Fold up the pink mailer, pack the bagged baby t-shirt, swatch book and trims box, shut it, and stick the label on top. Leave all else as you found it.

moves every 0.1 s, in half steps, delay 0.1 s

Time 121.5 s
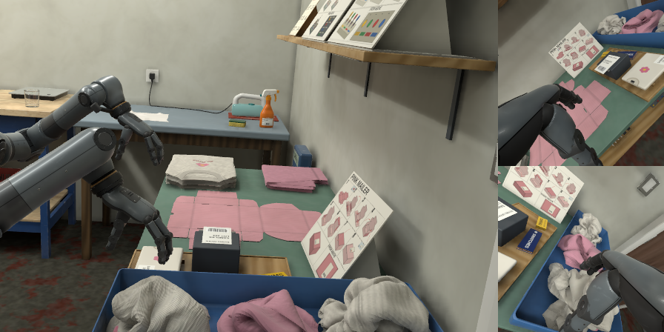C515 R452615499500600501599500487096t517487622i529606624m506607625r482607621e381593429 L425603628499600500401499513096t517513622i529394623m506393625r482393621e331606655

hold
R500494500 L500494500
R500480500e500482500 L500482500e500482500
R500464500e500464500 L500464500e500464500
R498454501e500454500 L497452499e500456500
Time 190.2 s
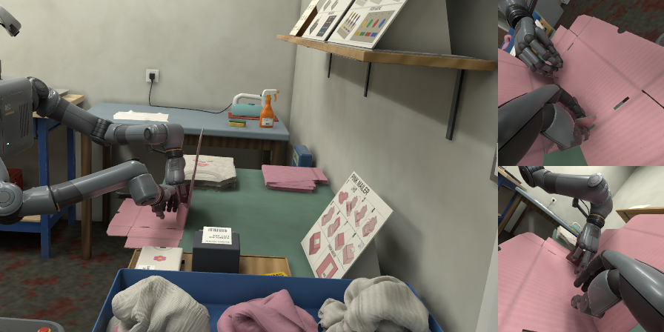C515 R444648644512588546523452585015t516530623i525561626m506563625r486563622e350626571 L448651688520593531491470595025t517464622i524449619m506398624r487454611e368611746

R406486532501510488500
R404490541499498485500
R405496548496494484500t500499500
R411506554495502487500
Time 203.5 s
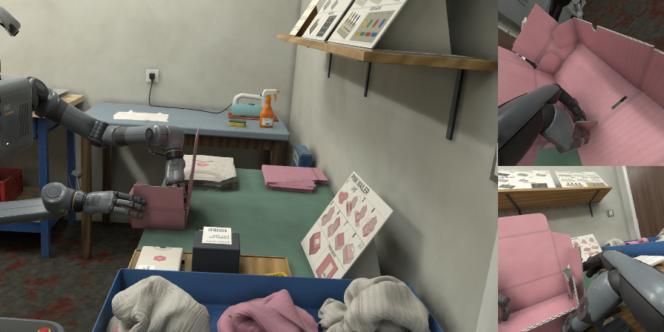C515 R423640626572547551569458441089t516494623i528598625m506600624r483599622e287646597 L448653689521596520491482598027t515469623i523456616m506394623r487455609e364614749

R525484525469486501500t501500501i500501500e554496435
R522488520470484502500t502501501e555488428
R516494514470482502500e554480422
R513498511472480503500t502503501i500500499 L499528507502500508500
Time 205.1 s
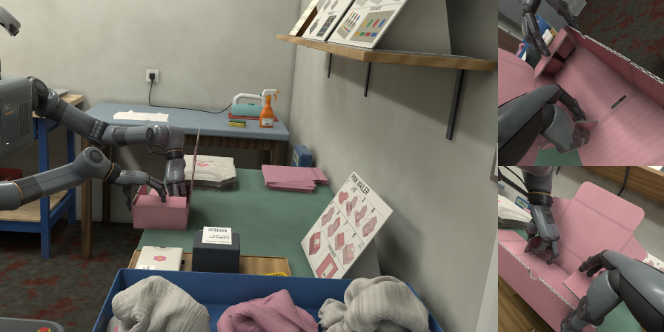C515 R430639640529593524589465529088t517496624i528599625m506602624r483599622e339614551 L448653689520596519491482598028t515469623i523456616m506393623r487455609e365613748

R495512496476474519500i500501500m500497501
R490510489477470521500m500496501r500498500
R488506486480468522500t500499500m500495501
R486504482482468521500r500495500
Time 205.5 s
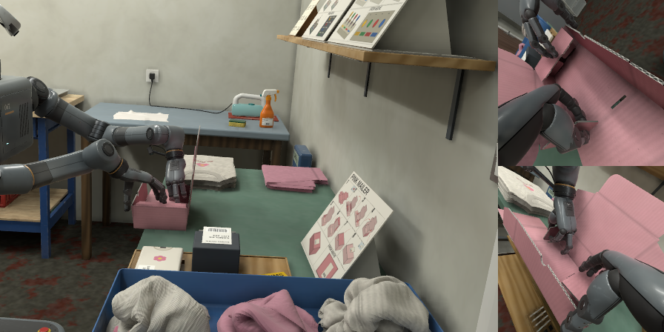C515 R428640639514598511584482552090t517494624i528600625m506602624r482603621e347601548 L448653689520596519492482598028t515469623i523456616m506393623r487455608e365613748

R490506481484464517500m500496500
R497504481489462513500m500497500r500495501
R500504479492460511500
R500504479494460510500
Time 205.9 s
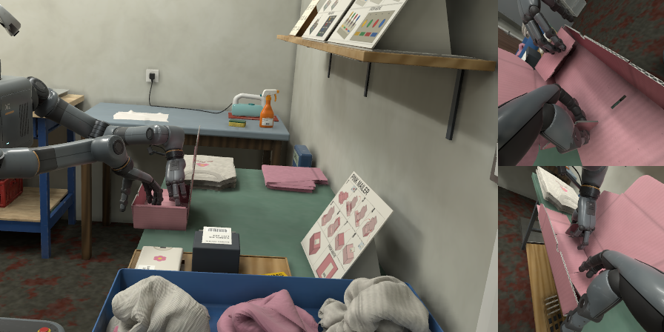C515 R425640635503600501568498574089t516493624i528600625m506599625r483601620e351591547 L448653689520596519492482598028t515469623i523456616m506393623r487455608e365613749

R508506480493460508500m500499500r500495501
R513506482495458507500
R518506483496458505500
R524508485496460505500m500499500r500496501
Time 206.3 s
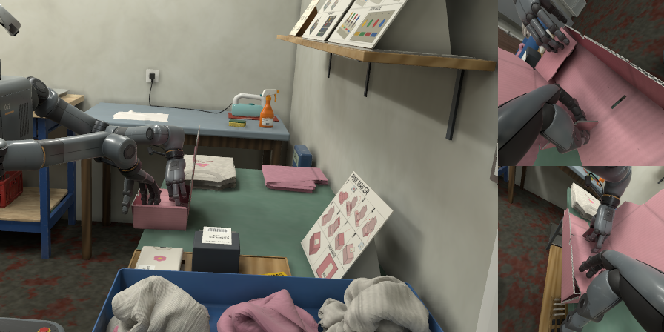C515 R425640630499600497541503591089t516493624i528600625m506599625r483600621e354587548 L448653689520596519492482598028t515469623i523456616m506393623r487455608e365613748

R531514486497462504500m500499500
R541518487501464502500m500500499r500499501
R545522490504470500500m500501500
R546522494504474500500
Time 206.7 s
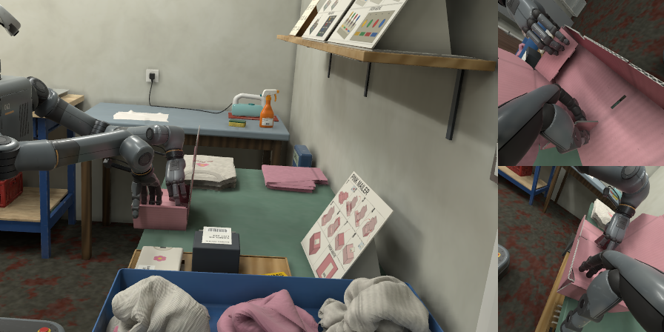C515 R431641627499600496512504599089t516493624i528600625m506599624r483598621e360589553 L448653689520596519492482598028t515469623i523456616m506393623r487455609e365613748

R538518496504482500500r500499500
R526514498503490501500
R515510499500496500500
Ri500499500m500498500r500500501
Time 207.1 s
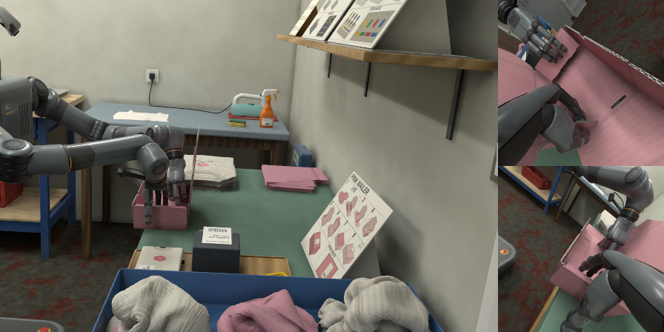C515 R437644627500600501498499600091t516493624i528600625m506601624r483598621e365592559 L448653689520596519492482598028t515469623i523456616m506393623r487455608e365613749

Rr500501500
hold
Rm500498501
R505510502i500498501
R507518505m500497501
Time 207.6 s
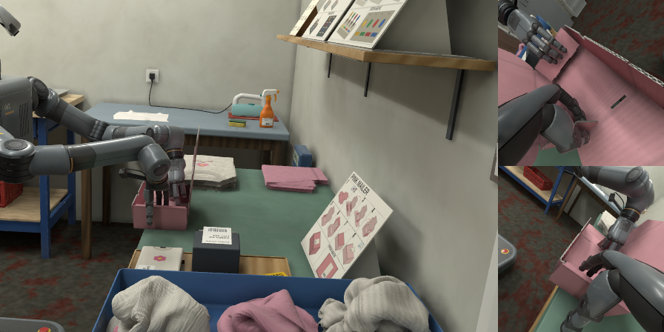C515 R438644627500600501496499600091t516493624i529601624m506601625r483599621e365592560 L448653689520596519492482598028t515469623i523456616m506393623r487455608e365613748

R508526511
R508532516i500498500
R509528513m500498500
R507520510
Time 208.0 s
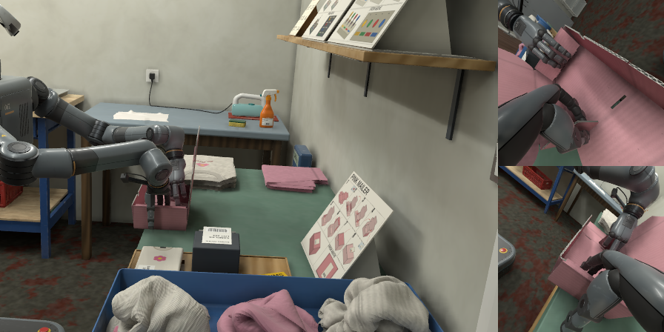C515 R439649629500600501497499600089t516493624i528599625m506599625r483599621e366594561 L448653689520596519492482598028t515469623i523456616m506393623r487455608e365613748

R505512504
hold
R504506500
Rm500499500
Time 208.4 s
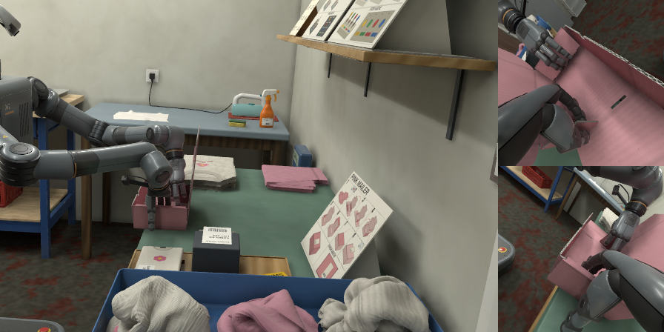C515 R439650630500600501497499600089t516494624i528599625m506599625r483599621e367595562 L448653689520596519492482598028t515469623i523456616m506393623r487455608e365613749

Rm500499500
Rt500504500i500501500m500501500r501494500
Rt498510501i500501500r501488501
Rt498525502i500499500r501492501
Rt498526501i499493501m500489500r500496500
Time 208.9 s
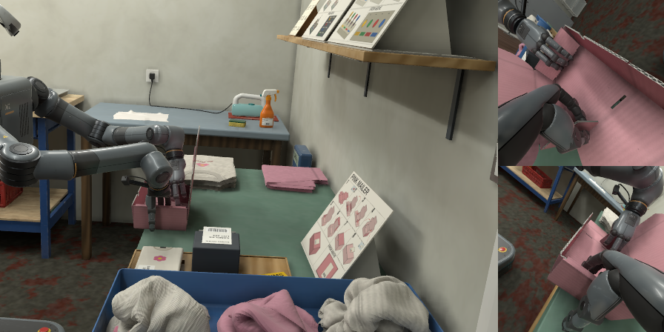C515 R439651630500600500497500600082t515501625i528600625m506600625r483595622e367595563 L448653689520596519492482598028t515469623i523456616m506393623r487455608e365613749

Rt500525500i499488502m500488500r501488500
Rt503524497i499488501m500493502
Rt503518498i499488501m500492502
Rt502511498i499488500m500494501r501493500
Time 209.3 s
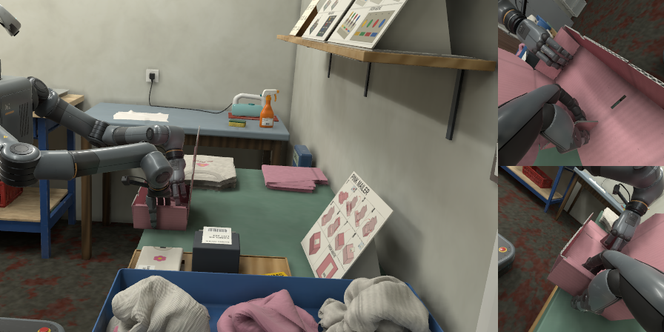C515 R439651630500600500497500600039t516534624i527588626m506590626r484587622e367595563 L448653689520596519492482598028t515469623i523456616m506393623r487455608e365613749

Rt501506498i499488500r501493500
R504502500i499488499m500496500r501493500
Rt501505498i499488499r501493499
Rt501507497i499488499r501493499
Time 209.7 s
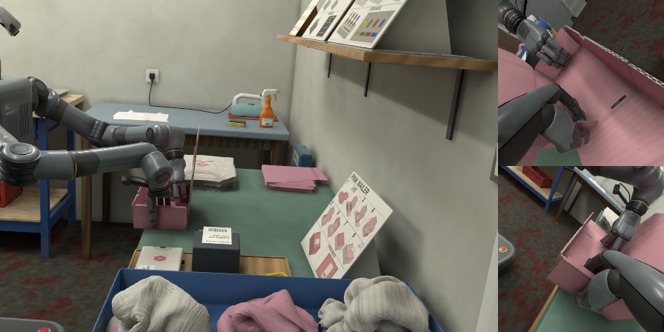C515 R439651630500600500497500600028t517538623i527581626m506584627r484581622e367595563 L448653689520596519492482598028t515469623i523456616m506393623r487455608e365613749

Rt502509497i499488499r501493499
Rt502512496i499488498r501493499
Rt503515495i499488498r501493499
hold
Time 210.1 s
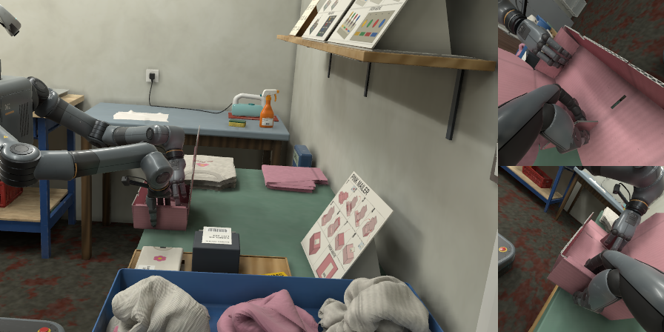C515 R439651630500600500497500600025t517538623i526577626m506583627r485577622e367595563 L448653689520596519492482598028t515469623i523456616m506393623r487455608e365613749

Rt501504499i499491499m500490498r501491500
Rt502507498i499493500m500492501r501493501
Rt502510497m500491500
Rt503514495m500491499
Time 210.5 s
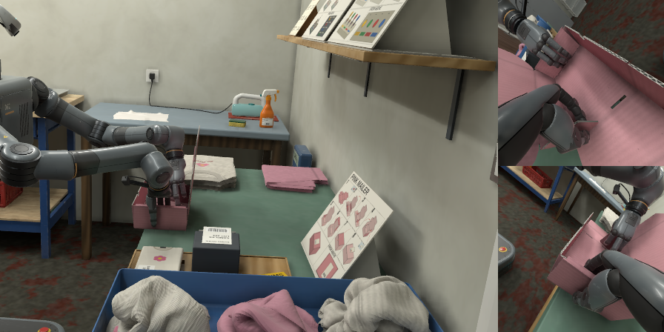C515 R439651630500600500497500600022t517538624i526575626m506577627r485575623e367595563 L448653689520596519492483598028t515469623i523456616m506393623r487455608e365613749

Rt502516495i499493500m500490498
Rt502517494
Rt502518494
Ri499493499r500495499
